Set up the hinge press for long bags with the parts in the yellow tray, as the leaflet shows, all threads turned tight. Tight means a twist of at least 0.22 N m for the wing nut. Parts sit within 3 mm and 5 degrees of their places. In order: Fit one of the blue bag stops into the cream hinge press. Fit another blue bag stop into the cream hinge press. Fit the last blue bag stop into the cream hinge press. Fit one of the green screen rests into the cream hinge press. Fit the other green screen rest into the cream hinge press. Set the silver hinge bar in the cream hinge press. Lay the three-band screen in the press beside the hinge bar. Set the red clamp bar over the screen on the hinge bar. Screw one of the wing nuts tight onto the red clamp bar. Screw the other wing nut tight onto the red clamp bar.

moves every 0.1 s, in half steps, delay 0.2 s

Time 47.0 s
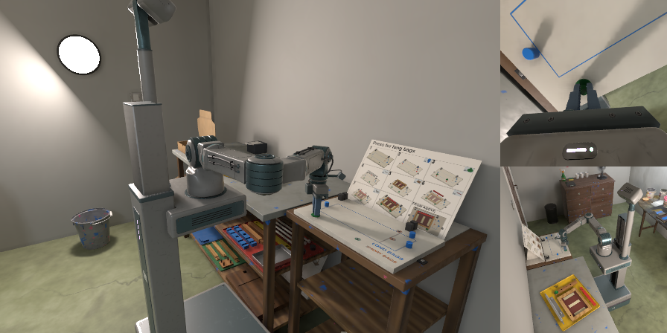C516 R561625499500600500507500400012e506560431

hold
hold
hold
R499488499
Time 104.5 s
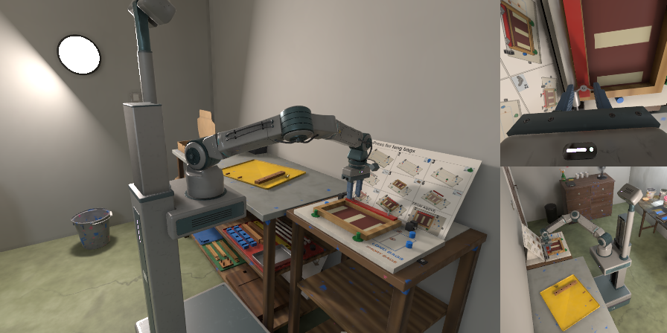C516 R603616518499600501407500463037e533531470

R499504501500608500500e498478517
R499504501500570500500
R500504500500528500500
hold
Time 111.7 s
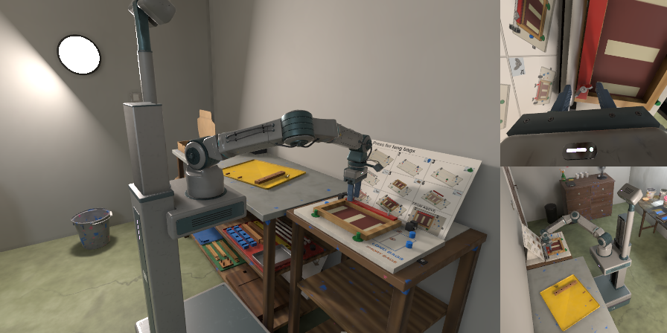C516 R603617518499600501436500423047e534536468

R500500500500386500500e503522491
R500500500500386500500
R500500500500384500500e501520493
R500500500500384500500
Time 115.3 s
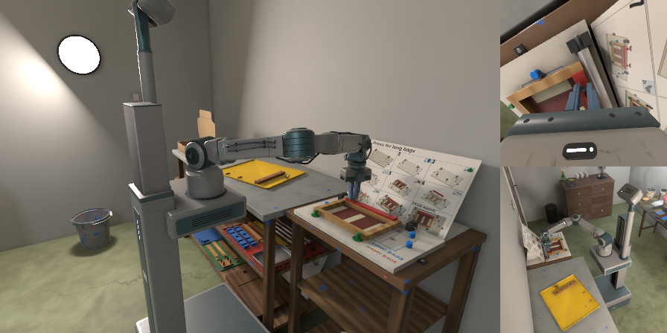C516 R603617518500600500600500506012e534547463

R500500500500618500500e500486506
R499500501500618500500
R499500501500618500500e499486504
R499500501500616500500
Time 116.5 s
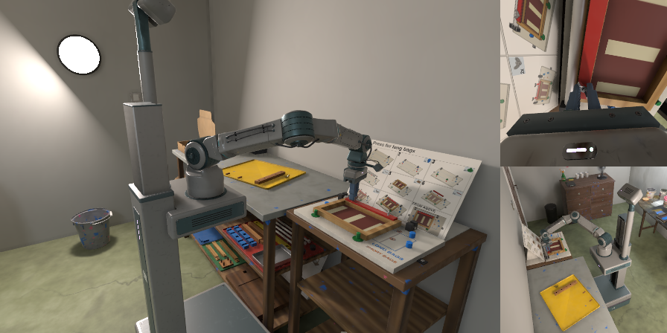C516 R603617518499600501421500438012e534535469

R499502501500616500500
R499502501500616500500e498476517
R499502501500610500500
R499502501500570500500
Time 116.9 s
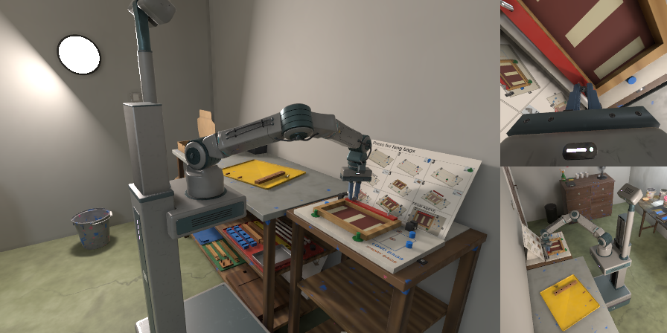C516 R603617518500600501402500518012e533530472

R500500500500528500500
hold
hold
R499500501500490500535
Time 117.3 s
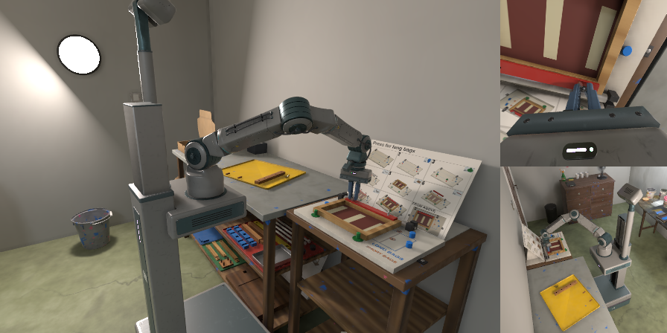C516 R603617518500600501424499565012e533526474

R499500501500476500500e500510492
R500500500500448500500
R500500497500420500500e502522483
R500500497500398500500
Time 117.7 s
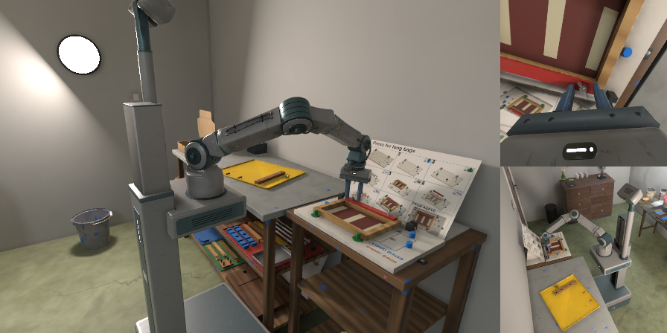C516 R603617518500600501419499559047e533527474

R500500500500388500500e504528481
R501500501500386500500
R501500499500386500500e502524486
R500500500500386500500
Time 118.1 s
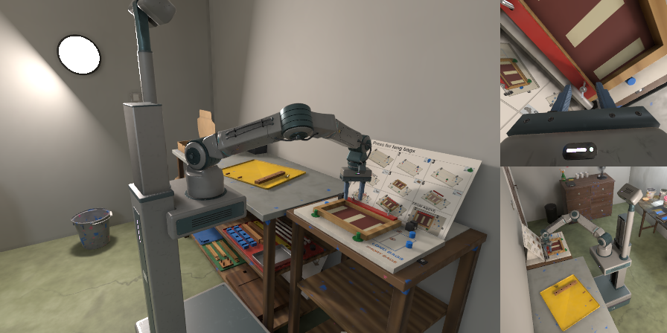C516 R603617518500600501400500495047e533531470

R500500500500384500500e504528487
R500500500500384500500
R500500500500384500500e502524489
R500500500500384500500
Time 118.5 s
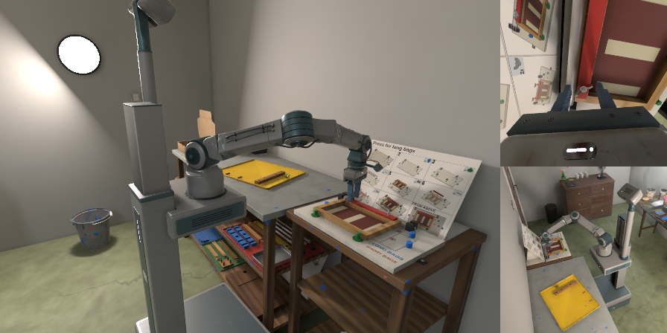C516 R603617518499600501436500423047e534536468

R500500500500386500500e503524491
R500500500500386500500
R500500500500384500500e503520494
R500500500500384500500
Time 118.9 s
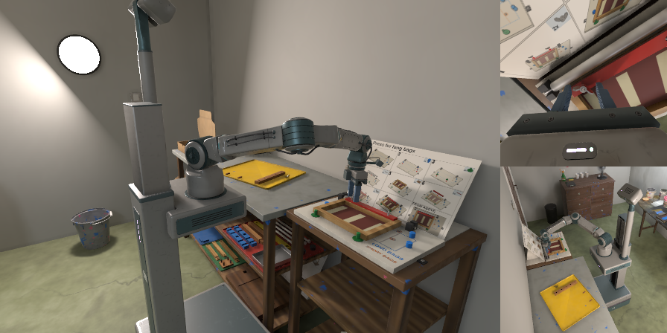C516 R603617518499600501514501401047e534541466

R500500500499386499500e503520494
R500500500499386499500
R500500500500384500500e501516496
R500498500500384500500
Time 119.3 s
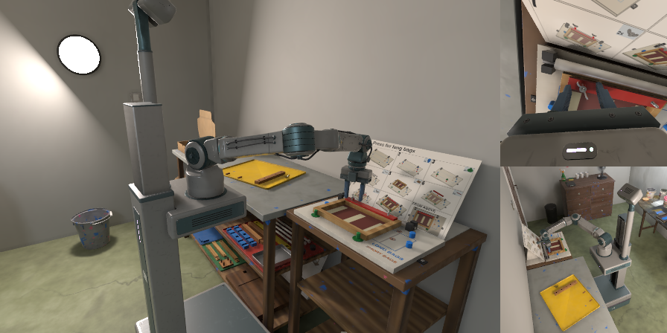C516 R603617518500600500583500444047e534544464

R500500500500384500500e501516496
R500500500500386500500
R500502500500386500500e501516496
R500500500499384499500
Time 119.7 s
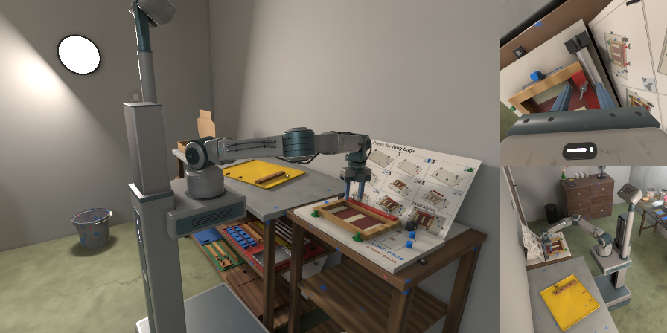C516 R603617518500600500597500524047e534547463

R500500500499384499500e501518496
R500498500500384500500
R500500500500386500500e501512499
R500500500500386500500
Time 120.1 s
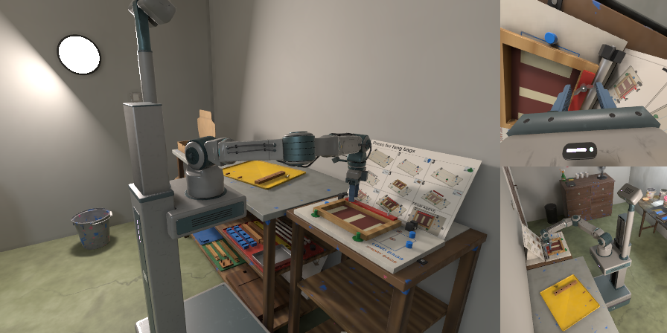C516 R603617518500600500548500588047e534550462

R499500501500392500500e501512499
R500500500500430500500
hold
R500500500500496500500
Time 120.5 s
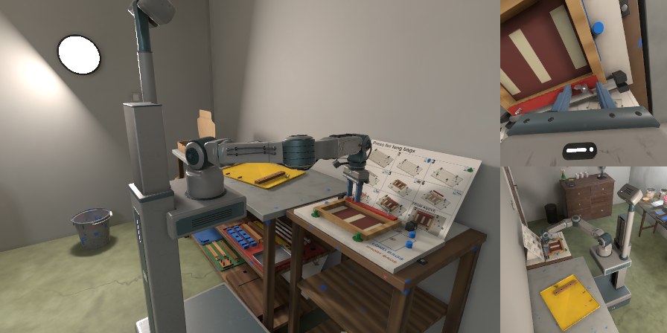C516 R603617518500600501469499595047e534552462

hold
R500498500500502500460
R500500500500506500460
R500500500500514500473
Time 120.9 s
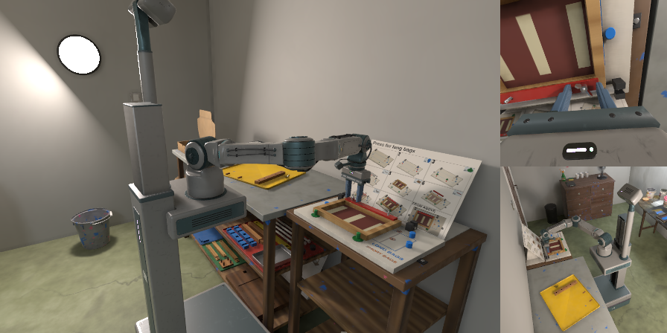C516 R603618518500600501458499591047e534553462

R500500500500540500500e501498501
R500500500500570500500
R500500500500594500500e502492504
R500500500500610500500e502492504
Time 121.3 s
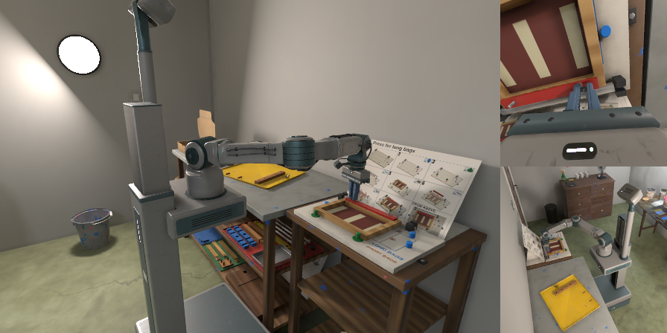C516 R603617518500600501471499596012e534552462

R500500500500616500500
R500500500500616500500e500490503
R500500500500616500500
R500500500500618500500e500490503
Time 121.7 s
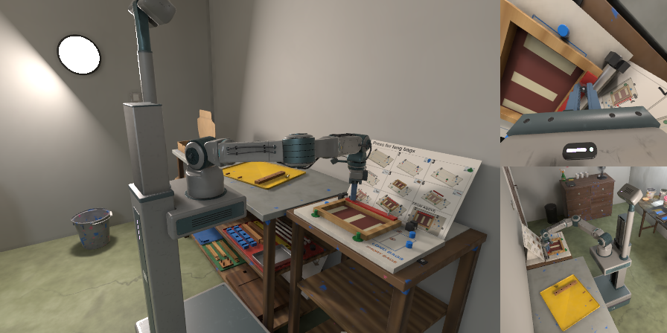C516 R603617518500600500544500590012e534550462

R500500500500618500500
R500500500500618500500e500486506
R500500500500618500500e499488504
R500500500500618500500
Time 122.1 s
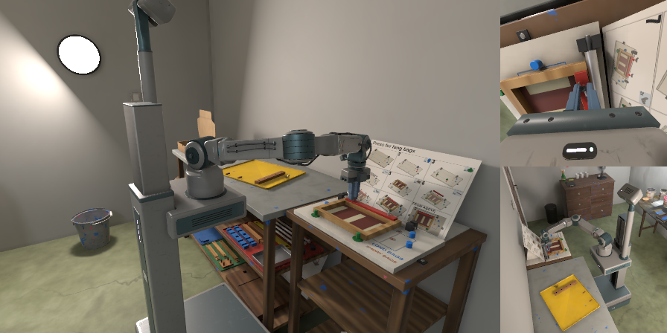C516 R603617518500600500596500527012e534547463

R499500499500616500500e500484506
R499502499500616500500e500490503
R499502499500618500500
R499502501500618500500e500482508
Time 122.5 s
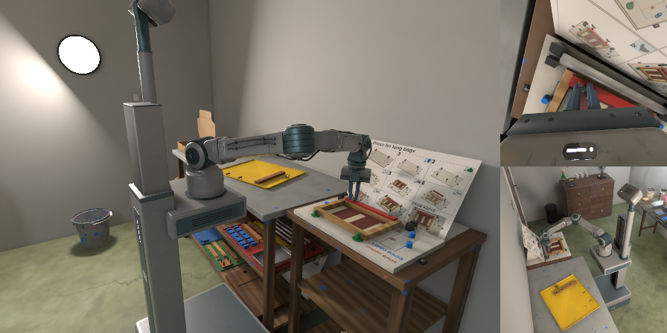C516 R603617518500600500584500446012e534544464

R499502501500618500500
R499502501500616500500e499484507
R499502501500616500500
R499502501500616500500e499484507
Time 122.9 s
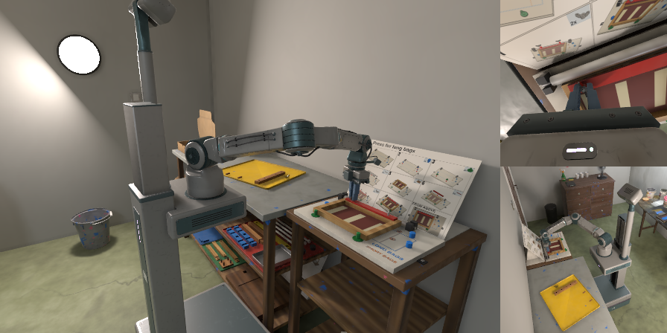C516 R603617518499600500515500401012e534541466

R499502501500618500500
R499502501500618500500e497480509
R499502501500618500500
R499502501500616500500e498480511
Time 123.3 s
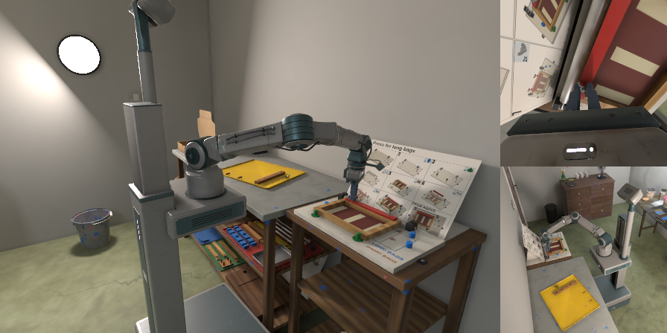C516 R603617518499600500436500423012e534536468

R499502501500616500500
R499502501500616500500e498478514
R499502501500618500500
R499502501500610500500e499480516
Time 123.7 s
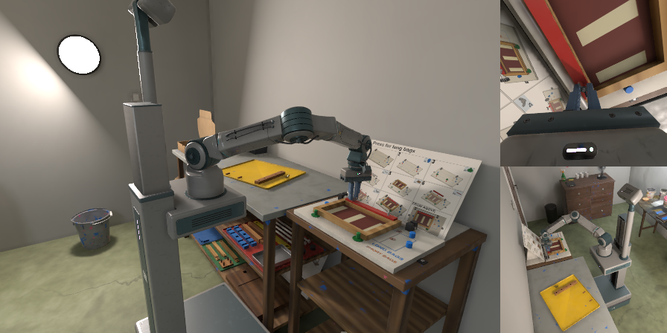C516 R603617518500600501400500497012e533532470

R499502501500570500500
R499502501500528500500
hold
hold
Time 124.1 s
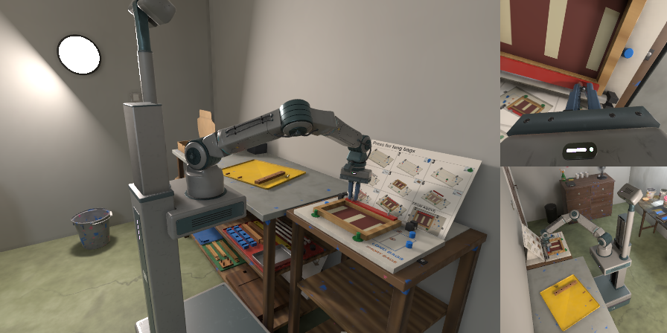C516 R603617518500600501423500563012e533527473

R499502501500490500535
R499502501500476500500
R500500500500446500500
R501498499500418500500e501520484
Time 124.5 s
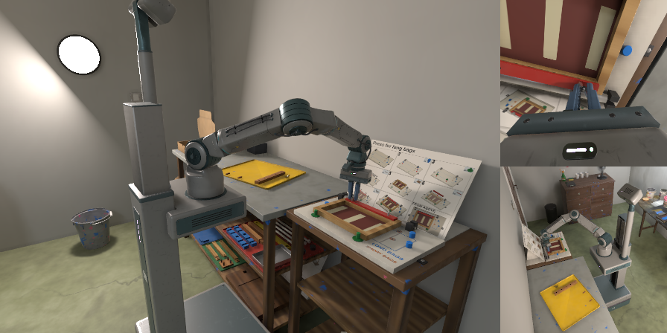C516 R603618518500600501423500564024e533527473

R501498499500398500500
R501500499500390500500e504528481
R500500500500386500500
R500500500500384500500e504528484
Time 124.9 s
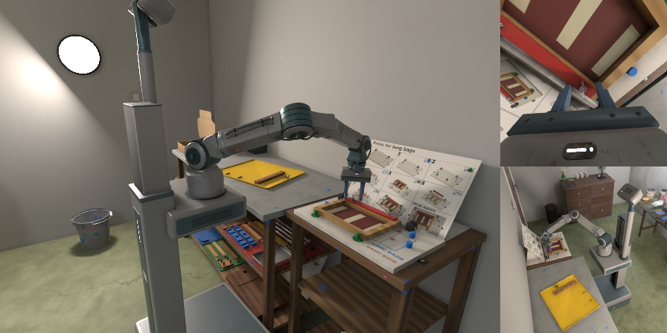C516 R603618518500600501401500516047e533530471

R500500500500384500500
R500500500500386500500e502524489
R501500499500386500500
R500500500500384500500e503522491
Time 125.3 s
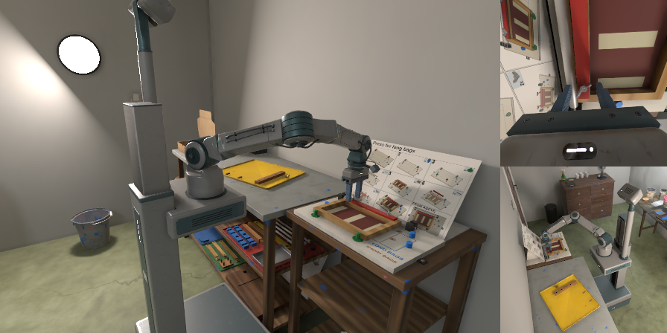C516 R603618518499600501422500438047e534536468

R500500500500384500500e503522491
R500500500499384501500e503526491
R500500500500386500500
R500500500500386500500e503520494
